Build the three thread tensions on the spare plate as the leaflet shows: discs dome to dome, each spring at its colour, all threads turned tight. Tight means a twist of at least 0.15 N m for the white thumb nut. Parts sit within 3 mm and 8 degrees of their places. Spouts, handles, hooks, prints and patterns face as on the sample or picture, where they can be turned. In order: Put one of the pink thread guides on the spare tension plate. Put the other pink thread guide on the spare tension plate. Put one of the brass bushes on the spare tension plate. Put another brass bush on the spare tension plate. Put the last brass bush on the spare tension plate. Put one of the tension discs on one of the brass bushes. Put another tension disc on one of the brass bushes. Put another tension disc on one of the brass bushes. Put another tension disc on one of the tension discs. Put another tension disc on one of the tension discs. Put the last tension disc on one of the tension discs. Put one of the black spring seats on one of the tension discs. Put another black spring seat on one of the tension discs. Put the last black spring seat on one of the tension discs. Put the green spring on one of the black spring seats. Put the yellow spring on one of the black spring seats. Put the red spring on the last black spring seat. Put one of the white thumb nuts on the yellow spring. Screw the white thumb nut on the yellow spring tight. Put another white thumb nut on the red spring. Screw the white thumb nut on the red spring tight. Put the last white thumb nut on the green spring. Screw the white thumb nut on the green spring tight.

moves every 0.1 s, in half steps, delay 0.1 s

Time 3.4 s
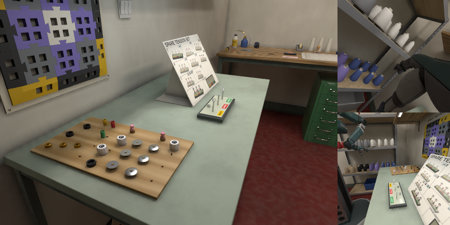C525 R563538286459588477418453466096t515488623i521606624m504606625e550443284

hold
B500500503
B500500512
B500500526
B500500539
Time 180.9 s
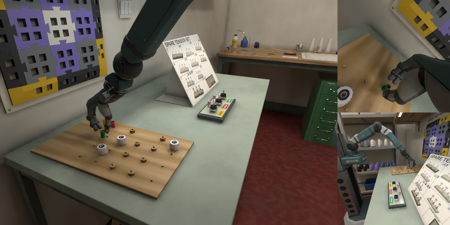C525 R447584400500600500413500549023t515528624i523566625m506566625e529471357

R500510500
hold
hold
Rt500505500i500496500m500495500
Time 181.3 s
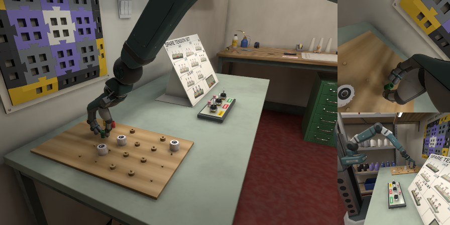C525 R447586400500600500413500549023t515528624i523566625m506566625e529472358

hold
Rt500505500i500496500m500495500
Rt500504500i500496500m500495500
Rt499504500i500496500m500495500
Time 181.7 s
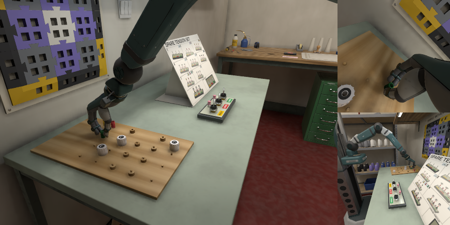C525 R447586400500600500413500549012t516533624i523561625m506560625e529472358

Rt499504500i500495500m500495500
Rt499500500i500495500m500499500
Rt500499500i500495500
Rt501505499i500500499m500498499
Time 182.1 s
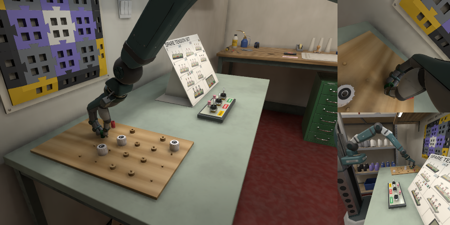C525 R447586400500600500413500549008t515534625i524556626m506558626e529472358

Rt501509498i500500499m500496499
Rt501507498i500501499m500497499
Ri499498500
hold
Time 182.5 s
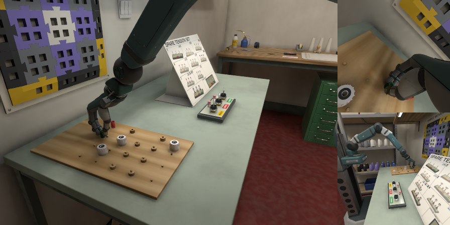C525 R447586400500600500413500549006t515537624i524558625m507557626e529472358

Ri499497499
Rm500497499
R500498500
R500484500
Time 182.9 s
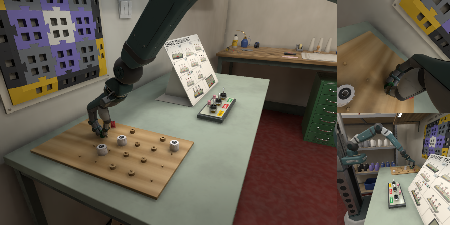C525 R447586400500600500413500549006t515536624i523557625m507557626e529472358

R502462501
R507432504
R517412511500502500500
R542420529500508500500t500506498m499496498
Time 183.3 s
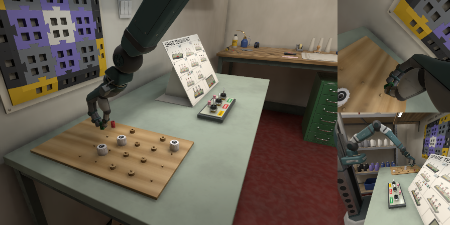C525 R449573401500600500413500550006t515536624i523557625m507557626e533463356

R570444548500514500500
R587472562500518500500
R593490564498518499500i500497499
R596500566499520497500t501506498
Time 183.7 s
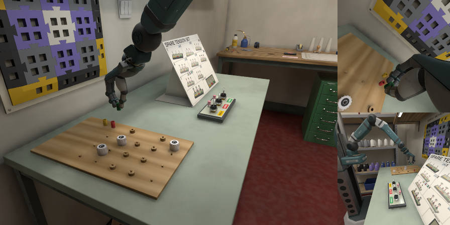C525 R465566412500600500420500560005t515536624i524557625m506556625e543454359

R597500569501520498500
R598500567500520500500
R598500567500520500500
R598500567500522500500
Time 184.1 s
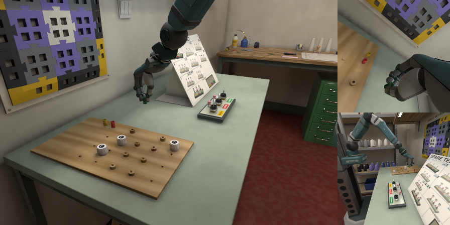C525 R485566425500600500430500571005t515537624i524557625m506556625e552451363

R599500570500522500500
R599500570501522498500
R598500567501522498500
R598500567501522498500
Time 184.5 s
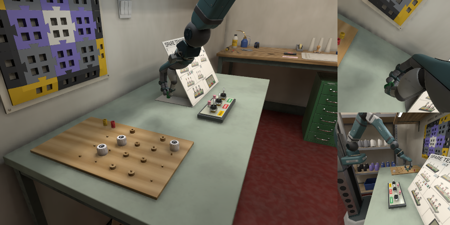C525 R505566439500600500442500581005t515537624i524557625m506556625e560449369

R600500568501522498500
R600500568500522500500
R601500566500522500500
R599500565500522500500
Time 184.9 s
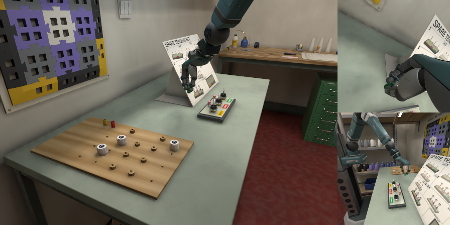C525 R525566453500600500456500590005t515537624i524557625m506556625e568450374

R598500567501520498500
R600500568501520498500
R601500566500520500500
R597500564500520500500
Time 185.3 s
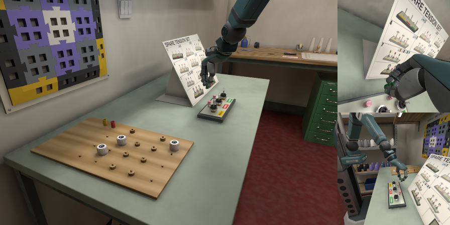C525 R545566466500600500470500595005t515537624i524557625m506556625e576452380

R590500561500518500500
R569502545500514500500
R546504529500508500500
R523502512t500506499i499496499
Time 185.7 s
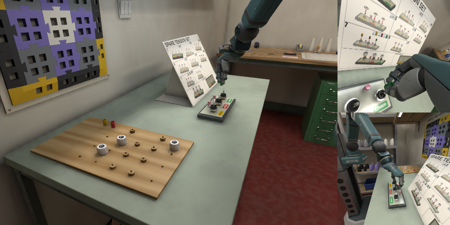C525 R559567476500600499480501598005t515537624i524557625m506556625e582455384

R509502505
R503502499502500501500
hold
hold
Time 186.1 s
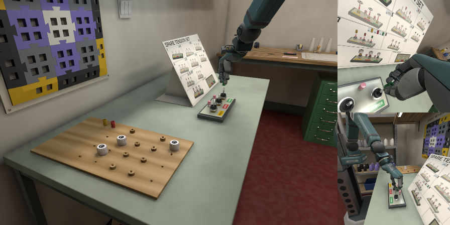C525 R560567476500600500481500598005t515536624i524557625m506556625e582456384

R503506499500500500500
R504512497
R504518497
R501522498
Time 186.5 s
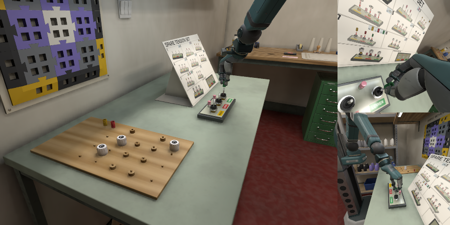C525 R561569476500600500481500598005t515536624i524557625m506556625e582457385

R500534500
R500542500
R500538500
R500526500t500505499i499498499m500497499
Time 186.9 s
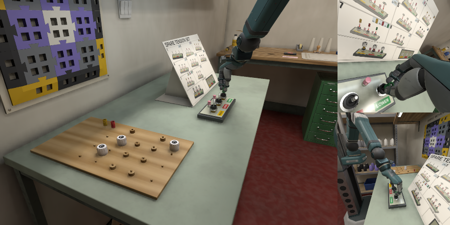C525 R561577476500600500481500598005t515536624i524557625m506556625e582461388

R500512500t500502500i500499500m500499500
Rt500499500i500501500m500501500
Rt500497500i500503500m500504500
Rt500495500i500505500m500505500
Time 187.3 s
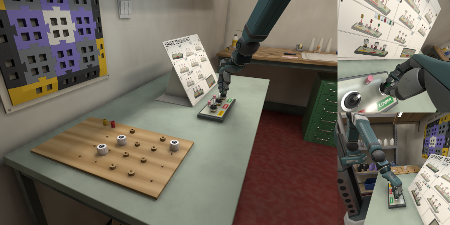C525 R561578476500600500481500598008t515535625i524558625m506558625e581462389

Rt500494500i500507500m500507500
Ri500505500
Rt500498499i500502500
hold
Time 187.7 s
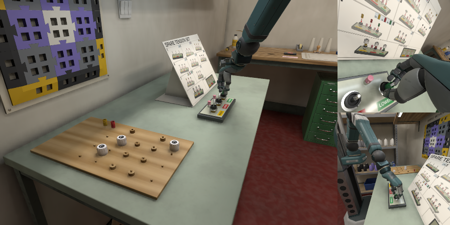C525 R561578476500600500481500598020t515529624i524564625m506565625e581462389

hold
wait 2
R500484500
R499466497
R489444487500498500500
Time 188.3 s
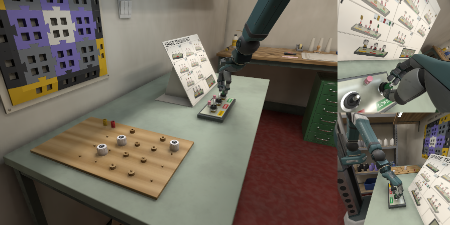C525 R561575476500600500481500598020t515529624i524564625m506565625e582460388

R473434474500496500500
R448452453500490500500m501500500
R429480433499486502500
R416498427499484502500
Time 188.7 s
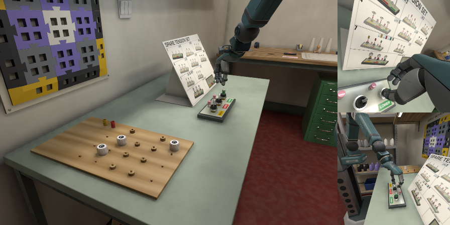C525 R551566467500600500474500597020t515529624i524564625m507565625e579451380

R411502429499482502500
R407502431497480501500
R405502436497480501500
R402502442499480502500
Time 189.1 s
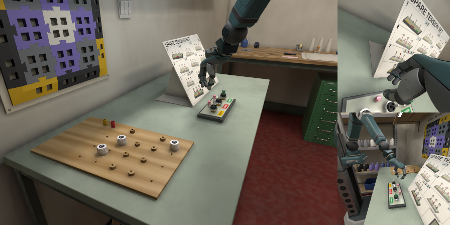C525 R533566453499600499461500592020t515529624i524564625m507565625e571448374

R397502446499480502500
R393502451499480502500
R391504454499480502500
R392504457499482502500
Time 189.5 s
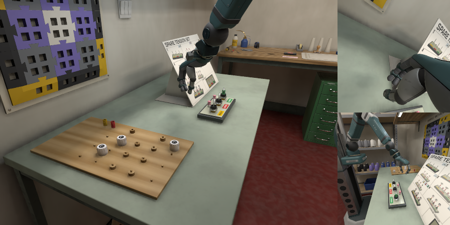C525 R512567443498600499448500586020t515529624i524564625m507565625e563449370

R393502460499482502500
R393504460499482502500
R390504460499482502500
R390504460499484502500
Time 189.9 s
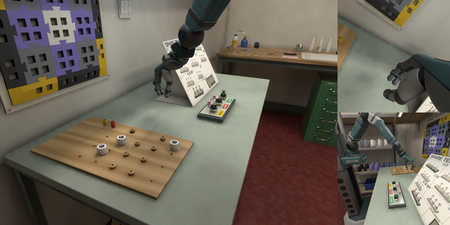C525 R489567435498600498437500578020t515529624i524564625m507565625e553453368

R392502461499484502500
R393504460499484502500
R393504460499484502500
R393504460499486502500
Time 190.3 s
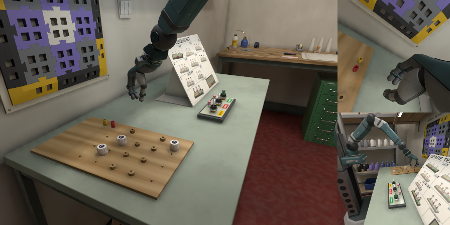C525 R467568427498600497429501570020t515529624i524564625m507565625e543460366

R394508460499486502500
R408526465501488503500
R424546472501490503500
R453550482
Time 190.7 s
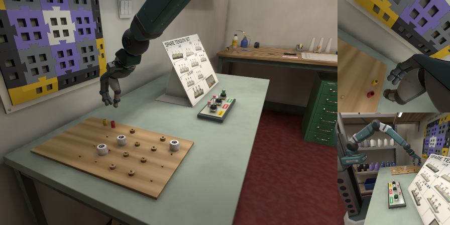C525 R448573420497600496423500563020t515529624i524564625m507565625e533471364

R480542492
R495522497
hold
R500500500500500500500
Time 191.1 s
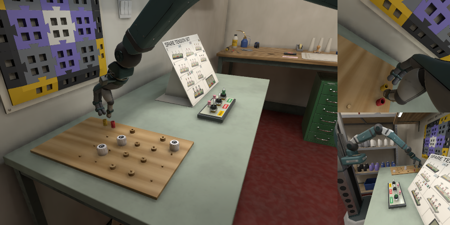C525 R445579419497600496422500563020t515529624i524564625m507565625e531476365

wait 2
R496508503
R493516505
R492524507
R495526506
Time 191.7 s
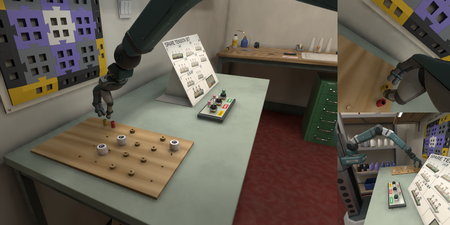C525 R444581419497600496422500563020t515529624i524564625m507565625e530479365

R496526503
R499520502
R500510500
hold
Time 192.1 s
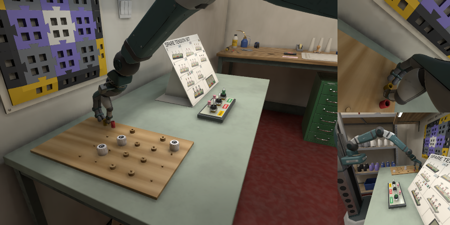C525 R444586420497600496422500563020t515529624i524564625m507565625e529482366

hold
R500500500t500504500i500495500m500495500
hold
Ri500495500m500495500
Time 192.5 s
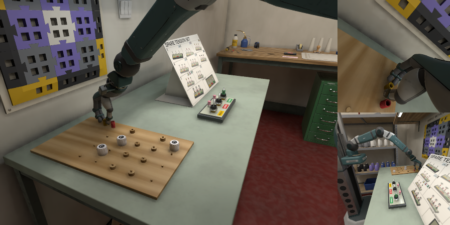C525 R444586420497600496422500563014t515532624i524561625m507561625e529482366

Rt500503500i500495500m500495500
Rt500503500i500495500m500495500
Ri500495500m500494500
Rt500501500i499499500m499499500
